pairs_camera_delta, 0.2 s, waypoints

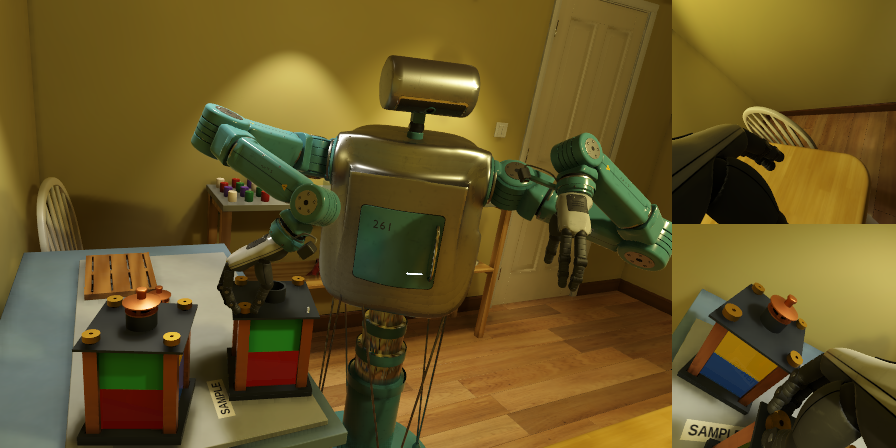R -161 145 850, -11 95 29, -99 -13 3, 16, tips 14 32 124, 24 59 125, 8 65 125. L 398 81 863, -11 95 29, 16 -27 95, 96, tips 15 12 123, 21 -106 124, 4 -106 125. Base. Camera 1384, 11 -95 -29

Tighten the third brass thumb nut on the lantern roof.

R: position x=+0 y=+0 z=+0 rotation rx=-0.1 ry=+0.3 rz=+0.0 grip=+1 thumb thumb_x=+0 thumb_y=-1 thumb_z=+0 index index_x=+0 index_y=+1 index_z=+0 middle middle_x=+0 middle_y=+1 middle_z=+0 | L: position x=+0 y=+0 z=+0 | base forward=+0 left=+0 turn_left=+0.0
